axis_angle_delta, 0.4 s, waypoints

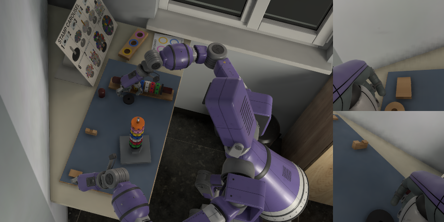R 605 -249 40, -6 13 -99, 91 42 0, 37, tips 15 11 113, 15 83 115, 6 44 74, -10 40 66. L 657 191 35, 14 -31 -94, -91 -41 0, 27, tips 16 -18 106, 16 -76 107, 6 -44 75, -10 -40 66. Base. Camera 390 740 1539, 2 -54 -84, -97 -21 12

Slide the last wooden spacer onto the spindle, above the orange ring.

right position: 0.0 0.0 0.0; gripper: 3.7; thumb: 0.0 0.0 0.0; index: 0.0 0.0 0.1; middle: 0.0 0.0 0.0; ring: 0.0 0.0 0.0
left position: 0.6 -0.6 -2.7; rotation: 0.23 -0.18 0.96 0.6; gripper: 2.7; thumb: 0.0 -0.1 0.0; index: 0.0 0.1 0.0; middle: 0.0 0.0 0.0; ring: 0.0 0.0 0.0
base: 0.0 0.0 0.0
